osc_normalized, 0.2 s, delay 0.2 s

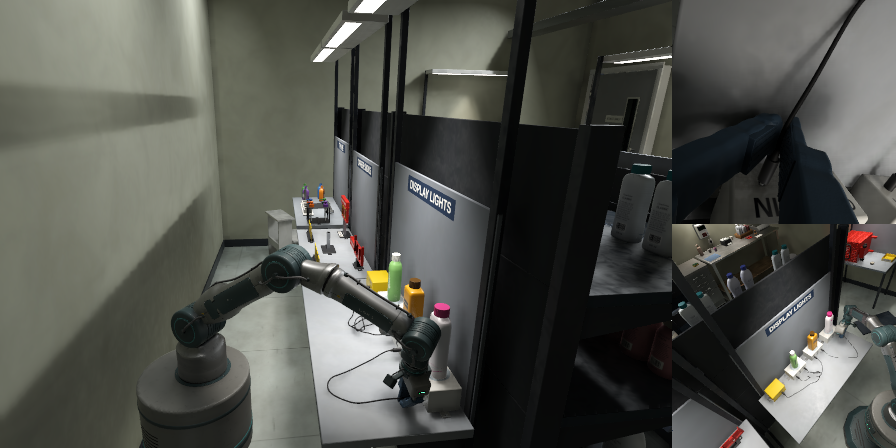R 264 -608 24, 21 24 -95, 54 78 32, 4. Base. Camera -543 -1043 776, 73 62 -29, 65 -76 2

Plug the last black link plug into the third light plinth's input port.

[0.021, -0.019, 0.002, 0.000, 0.000, 0.000, 1.00, 0.000, 0.000, 0.000]
